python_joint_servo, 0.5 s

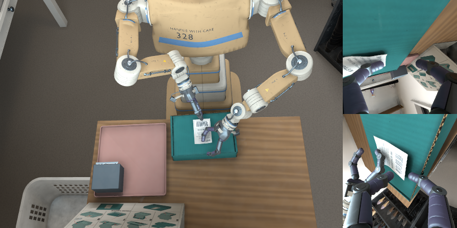R joints 96 4 -112 125 -65 -55 15, 379 -10 842, 61 39 -70, -75 -3 -67, 27, tips 0 -19 146, 0 24 146. L joints 85 21 -105 85 -25 -8 -21, 521 6 825, 39 -62 -68, 92 29 26, 58, tips 0 37 137, 0 -37 137. Torso joints 427. Base. Camera 978 15 2155, -42 -11 -90, -1 99 -11
right.servo_j([1.681, 0.062, -1.955, 2.175, -1.136, -0.956, 0.269])
right.gripper.move(0.027)
right.move_thumb(0.000, -0.019, 0.146)
right.move_index(0.000, 0.024, 0.146)
left.servo_j([1.490, 0.372, -1.827, 1.492, -0.437, -0.141, -0.363])
left.gripper.move(0.058)
left.move_thumb(0.000, 0.037, 0.137)
left.move_index(0.000, -0.037, 0.137)
torso.move(0.427)
base.move(0.000, 0.000, 0.000)

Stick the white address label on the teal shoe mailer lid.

right.servo_j([1.822, 0.421, -1.829, 2.303, -1.104, -0.551, 0.130])
right.gripper.move(0.023)
right.move_thumb(0.000, -0.020, 0.145)
right.move_index(0.000, 0.020, 0.146)
left.servo_j([1.480, 0.416, -1.829, 1.650, -0.444, -0.271, -0.339])
left.gripper.move(0.066)
left.move_thumb(0.000, 0.038, 0.137)
left.move_index(0.000, -0.045, 0.140)
